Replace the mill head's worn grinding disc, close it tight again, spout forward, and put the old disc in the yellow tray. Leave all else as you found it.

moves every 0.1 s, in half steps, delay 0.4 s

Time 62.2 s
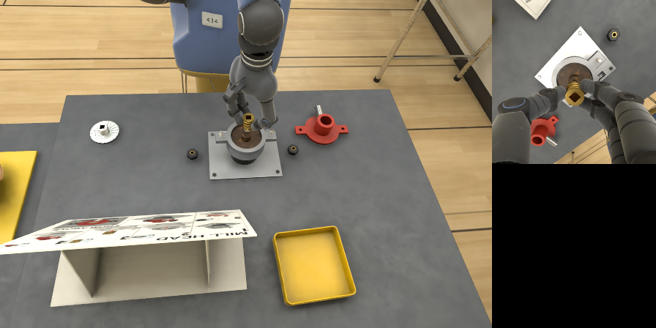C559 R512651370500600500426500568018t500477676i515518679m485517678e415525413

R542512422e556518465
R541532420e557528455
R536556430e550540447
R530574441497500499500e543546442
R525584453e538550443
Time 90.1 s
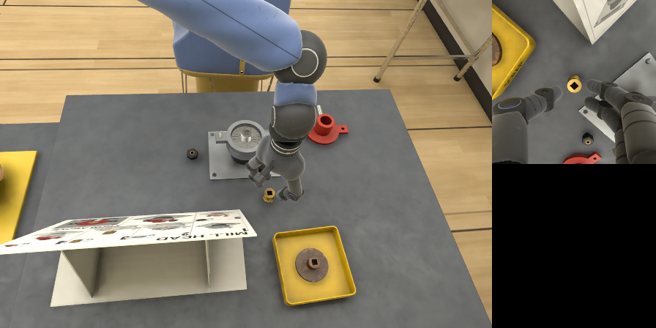C559 R529673336500600500427500568036t500470677i515528678m485528678e433552382

R502512503
hold
hold
hold
Rt500506500i500494500m500496501
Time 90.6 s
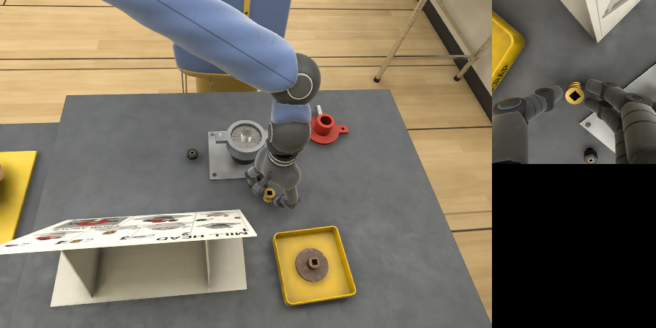C559 R529684336500600500427500568036t500470677i515528678m485528678e433558378

hold
Rt500506499i500494499m500495500
Rt500506500i500494500m500494500
Rt500506500i500494500m500494500
Rt500499500i500500499m500494500
Rt500498499i500501499m500494499
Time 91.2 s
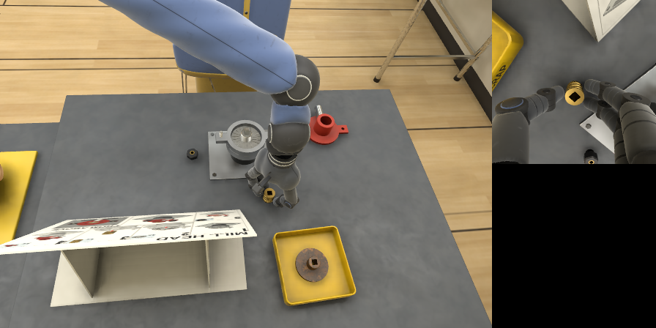C559 R529684336500600500427500568028t500474677i515524678m485526679e433558377

Rt500505499i500496499m500498499
Rt500511497i500493498m500497498
Rt500510498i500494499m500499499
Rt500508497i500493498m500496498
R501488502t500508497i500492498
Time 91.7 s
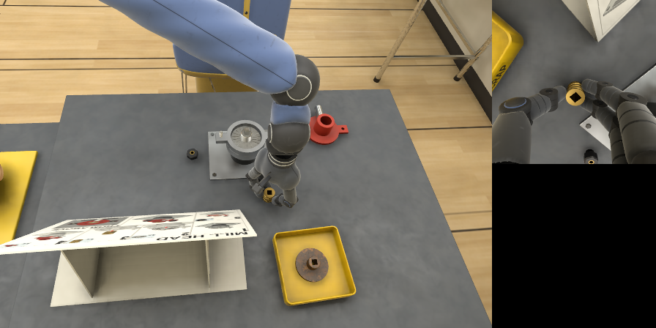C559 R529684336500600500427500568022t500476677i515521678m485519679e433558377

R500468504e498482513
R496444514
R489424529
R484416540t500508497i500491497m500495499
R481410546t500509497i500490497
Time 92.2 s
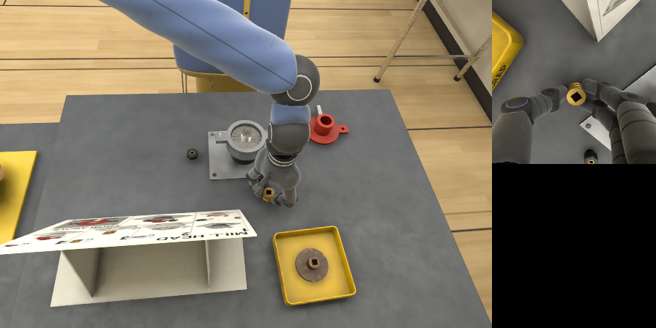C559 R529684336500600500427500568018t500480677i515521678m485519678e433558378

R477412551t500510496i500489496m500493498e466452545
R475416556e464452549
R471432566m500494498e458462543
R467456578e449476535
R463478580e448486526
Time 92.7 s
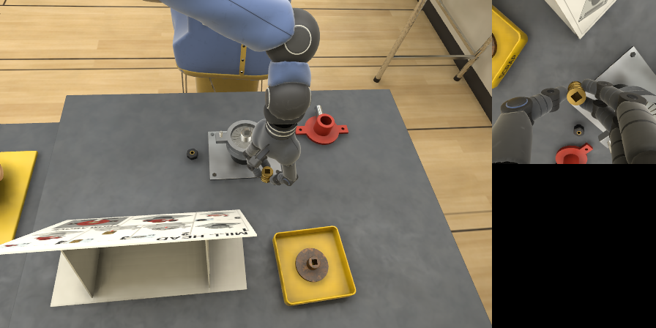C559 R525665343501600499427501568018t500480677i515521678m485519678e427547387

R467492570e453494518
R475500556e464498510
R485506541e476504503
R492506526e486504499
R497504511
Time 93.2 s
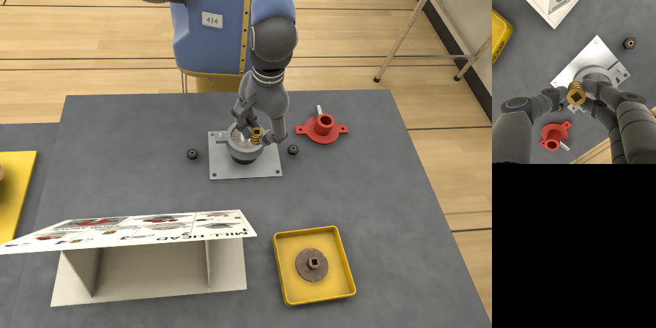C559 R516650362501600499427501568018t500480676i515521678m485519678e411537399

hold
hold
hold
R504502502500486500500
R505508501500476500500
